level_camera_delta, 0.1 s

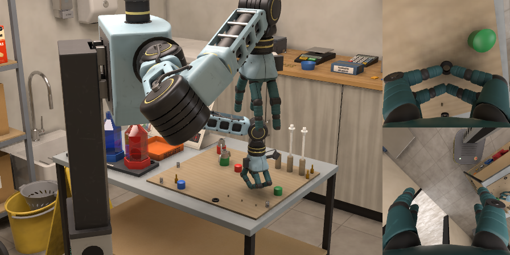R 133 355 1088, 0 100 0, -25 0 97, 112, tips 19 -66 131, 19 66 131, -19 66 131, -19 -66 131. L 211 821 1690, 0 100 0, 42 0 -91, 11, tips 19 14 108, 19 -13 108, -19 -6 108, -19 6 108. Base. Camera 839, 0 33 94, 100 1 0

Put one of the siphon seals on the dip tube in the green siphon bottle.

R500500500i500500500m500500500r500500500 L498499501500499500497t500499499i500502499m500503498r500498499 B500500500
